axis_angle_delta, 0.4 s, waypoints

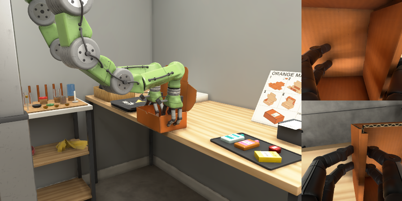R 545 -112 857, 2 11 -99, 6 99 11, 3, tips 19 -1 142, 18 18 143, -18 18 143, -18 -1 143. L 581 88 842, 1 8 -100, 5 100 8, 80, tips 18 48 146, 18 -47 147, -18 -48 147, -18 48 146. Base. Camera -161 -1004 1211, 54 82 -21, 83 -55 -1

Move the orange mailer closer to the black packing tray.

right position: 0.0 0.4 -1.5; rotation: 0.02 0.98 0.19 0.5; gripper: 0.0; thumb: 0.0 1.9 -1.2; index: 0.0 -2.6 -1.2; middle: 0.0 -2.6 -1.2; ring: 0.0 3.2 -2.2
left position: -0.4 0.0 -0.9; rotation: 0.94 0.31 -0.10 1.4; gripper: 7.7; thumb: 0.0 -0.1 0.0; index: 0.0 0.1 0.1; middle: 0.0 0.2 0.0; ring: 0.0 -0.2 0.0
